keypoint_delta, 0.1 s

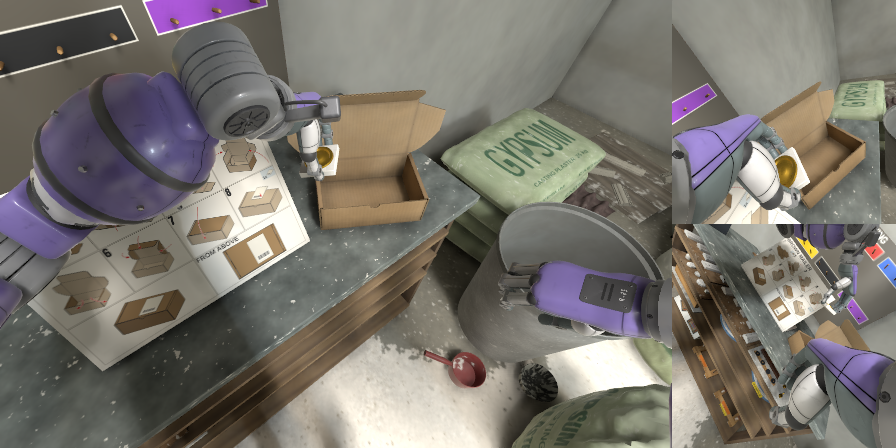R 268 413 150, 7 97 24, -86 -7 50, 33, tips 15 23 124, 21 71 125, 4 71 125, -12 71 121. L -23 319 356, 21 98 5, -12 8 -99, 51, tips 15 -16 124, 21 -82 125, 4 -82 125, -13 -82 122. Base. Head -2 54. Camera 557, 0 81 58, 100 0 0

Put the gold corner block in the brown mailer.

R500500500496500502503501498t500500500i500500500m500500500r500500500 L544533527490500513478504485t500483497i500509499m500506499r500502500 B500500500
